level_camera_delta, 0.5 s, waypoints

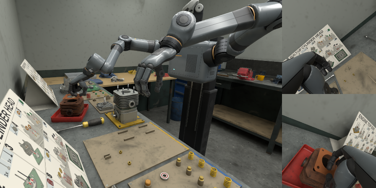R -339 280 820, 0 100 1, -100 0 5, 2, tips 17 33 107, 25 56 109, 6 45 66, -13 42 58. L 33 132 484, 0 100 0, 84 0 55, 44, tips 17 -16 123, 26 -77 125, 6 -76 124, -15 -77 121. Base. Camera 379, 1 29 96, 100 -4 0

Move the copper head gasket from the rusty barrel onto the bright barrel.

R565416491497480504498t501504498i500496497m500500499r500500499 L500500500500500500501t500500500i500500500m500500500r500500500 B500500500
